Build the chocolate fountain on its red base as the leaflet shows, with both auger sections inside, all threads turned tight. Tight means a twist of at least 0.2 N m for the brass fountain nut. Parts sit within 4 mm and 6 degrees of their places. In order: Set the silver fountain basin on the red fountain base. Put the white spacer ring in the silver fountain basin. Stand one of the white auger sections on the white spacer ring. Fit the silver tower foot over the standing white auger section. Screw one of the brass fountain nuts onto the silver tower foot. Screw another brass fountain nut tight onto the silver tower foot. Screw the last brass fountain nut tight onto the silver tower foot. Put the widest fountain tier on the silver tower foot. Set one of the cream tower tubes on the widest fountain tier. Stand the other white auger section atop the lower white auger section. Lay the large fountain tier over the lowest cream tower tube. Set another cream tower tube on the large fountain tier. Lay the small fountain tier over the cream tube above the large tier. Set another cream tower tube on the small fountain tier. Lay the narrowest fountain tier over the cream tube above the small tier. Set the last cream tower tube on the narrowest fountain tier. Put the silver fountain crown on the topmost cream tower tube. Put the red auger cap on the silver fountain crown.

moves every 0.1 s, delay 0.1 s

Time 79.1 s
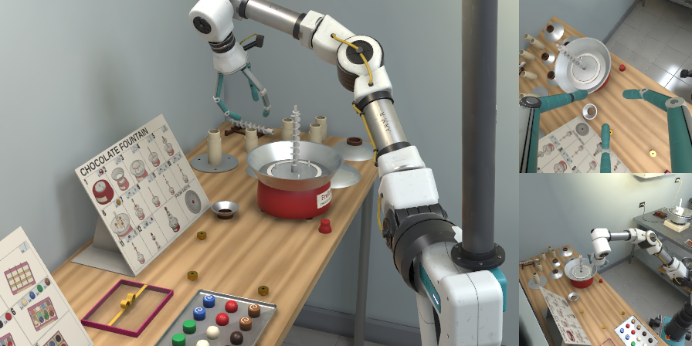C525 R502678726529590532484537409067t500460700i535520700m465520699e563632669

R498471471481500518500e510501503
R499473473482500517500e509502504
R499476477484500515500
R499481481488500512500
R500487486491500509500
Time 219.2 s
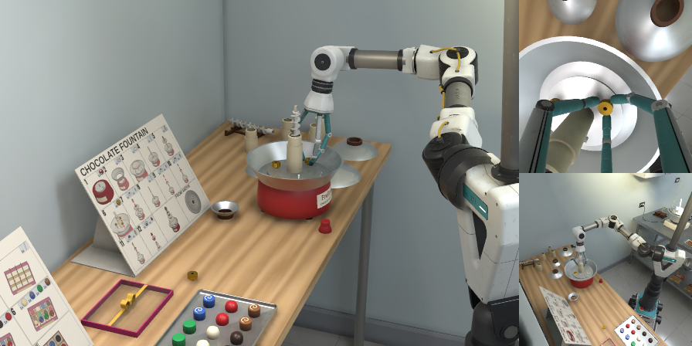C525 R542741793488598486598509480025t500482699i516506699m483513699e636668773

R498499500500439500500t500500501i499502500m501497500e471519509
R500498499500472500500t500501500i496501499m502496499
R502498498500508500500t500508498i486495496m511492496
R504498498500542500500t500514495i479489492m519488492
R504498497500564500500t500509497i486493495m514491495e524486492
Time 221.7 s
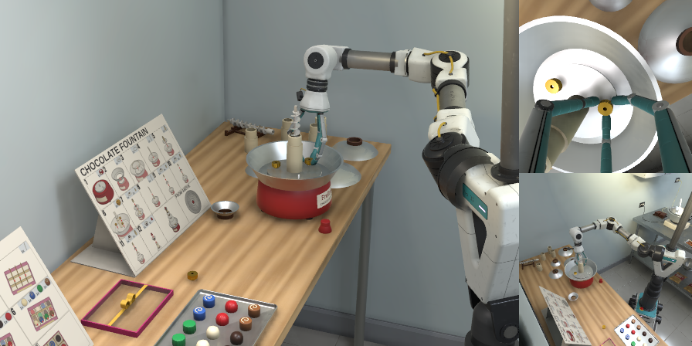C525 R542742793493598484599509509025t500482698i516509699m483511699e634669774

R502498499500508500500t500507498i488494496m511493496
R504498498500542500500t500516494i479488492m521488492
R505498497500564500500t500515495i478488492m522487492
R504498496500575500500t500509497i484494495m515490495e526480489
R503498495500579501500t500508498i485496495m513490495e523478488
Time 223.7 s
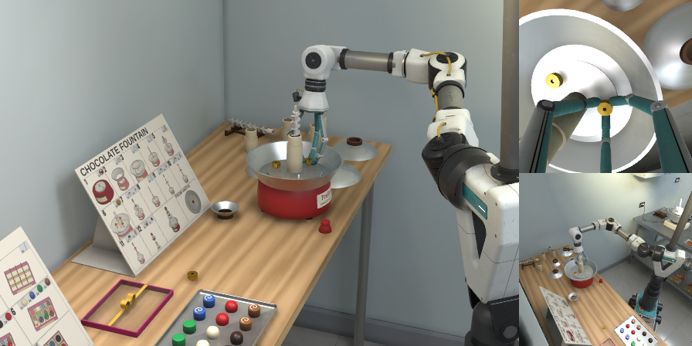C525 R542742793492598484600508503019t500485697i513505698m485510698e632670774

R503497495500579501500t500505499i487498496m510490496e523477488
R502497495500574501500i487499496m509489496e516478489
R501498495500561501500t500504499i490499497m506492497
R500498497500528501500t500501499i497500499m502498499
R499498499500492500500t500499500i501500500m500501500
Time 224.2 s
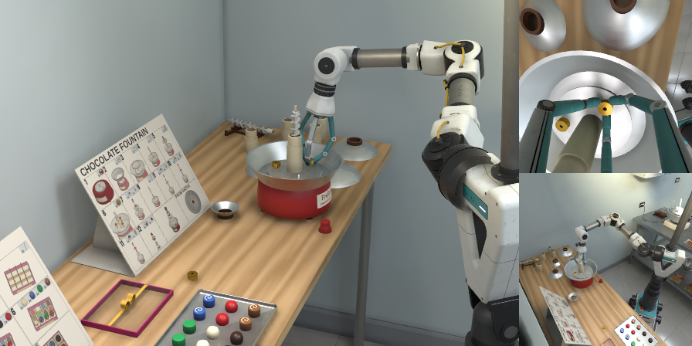C525 R542742792483598498562509422019t500485698i514505698m485511698e641661770

R499498501499458500500t500499500m499501500
R499498502500436500500m499501500
R499499502500425500500e475530515
R498499502500421500500
R497499501500426500500m501500500
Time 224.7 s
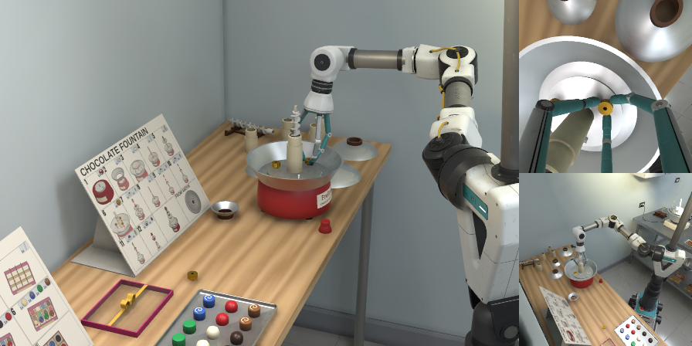C525 R542741793487598489595509470023t500483698i516506699m484512699e638666772

R498499500500439500500t500499502i500503501m499497501
R500498499500472500500t500500501i495501499m502496499
R502498498500508500500t500508497i486494495m513490495e501502500
R504498498500542500500t500516494i477488491m522487491
R504498497500564500500t500513495i481490492m519489492
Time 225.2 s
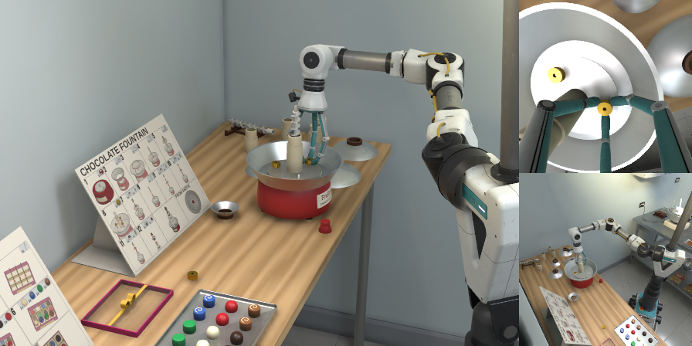C525 R542742793494598484598509518020t500484698i513506698m484510699e631671775

R504498496500575500500t500511496i482492493m517488493e525482490
R503498495500578501500t500508497i486496495m512489495e521479489
R502497495500567501500t500505499i487500497m508488497e515481491
R501497496499552501500i486501496m508487496
R500498497499532501500t500507498i483500495m510486495
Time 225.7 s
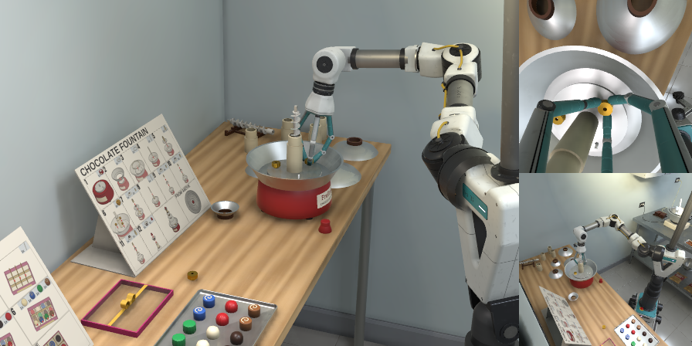C525 R542742793484599495574509433019t500485698i514504698m485511698e640664771

Ri482499495m512488495
Ri482499495
Rt500506498i484500495m511489495
R499498498500501500500t500505498i484501495m510489495
Rt500505499m509490496
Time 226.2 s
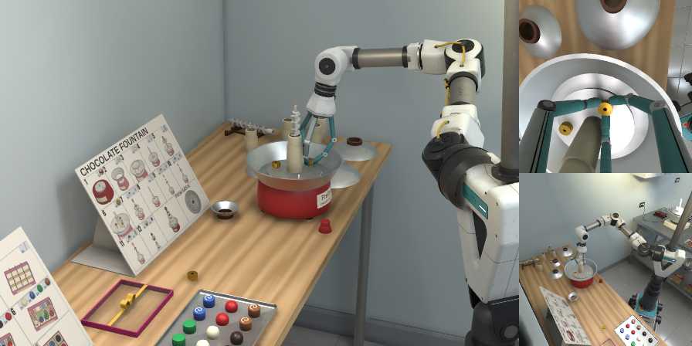C525 R542742793483598498558509419019t500485698i513505698m484510698e642661769

Rm510490496
Rt500506498i484500495m512490495
R499498498500498501500t500504499i488499497m509492497
R499498498500490500500t500501499i496500499m503497499
R498498498500478500500t500499500i501500500m499500500
R498498499500458500500t500499500m499501500
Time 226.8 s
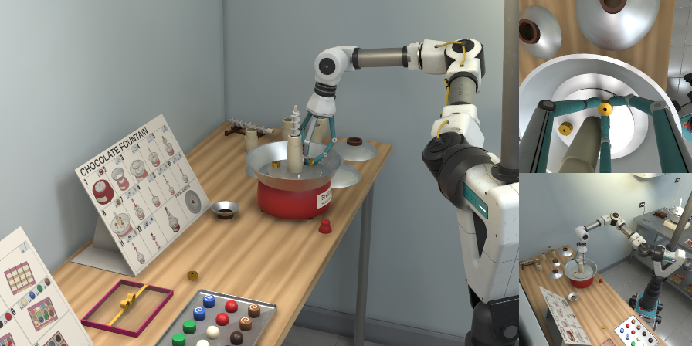C525 R542742793483598498559509420020t500485698i513506699m483509699e642661769

R498498500500440500500t500499500i501500500m499501500
R498499502500427500500e475529514
R497499502500422500500i499498499m501499500
R497499501500426500500i498498499
R498499500500439500500t500499502i499501501m501500501
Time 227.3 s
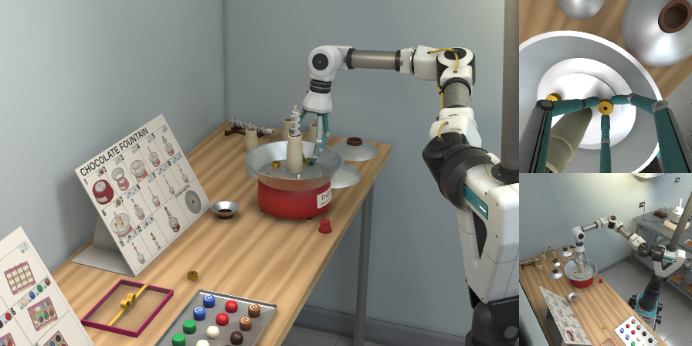C525 R542742792489599487598509481024t500483698i516507699m482510699e636668773

R500498499500472500500t500500501i496499499m504498499
R502499498500508500500t500508497i486493495m515493495e502502500
R504498498500542500500t500516493i478488490m523487490
R504498497500564500500t500512496i481490493m519489493
R504498496500575500500t500509497i482493493m517489493e524483491
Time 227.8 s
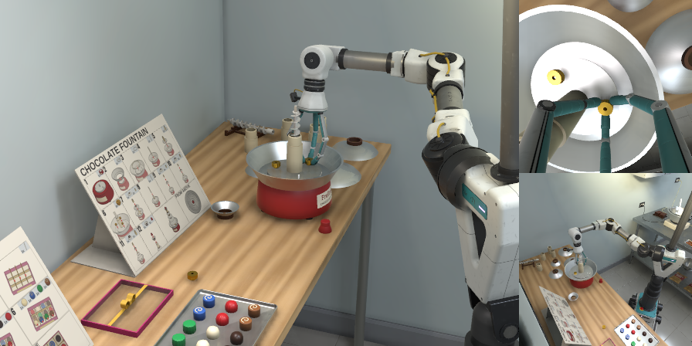C525 R542742792493599484599508511019t500486697i514506698m484509699e632670774

R503497495500579501500t500510497i481493493m518488493e522479489
R502497495500574501500e516479489
R501497495500561501500t500507498i485495495m513491495
R500497497500528501500t500502500i495498499m504497499
R499498499500492500500t500499500i500501500m499501500
